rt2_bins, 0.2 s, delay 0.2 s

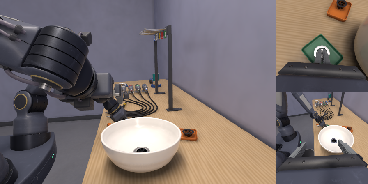R 426 -202 295, 8 86 -51, 100 -10 -1, 110. L 529 202 30, 61 0 -80, 0 -100 1, 4. Camera 497 -664 416, 8 97 -23, 99 -9 -5

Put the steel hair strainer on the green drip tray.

0 128 128 128 128 128 128 0 128 128 131 128 128 128 210
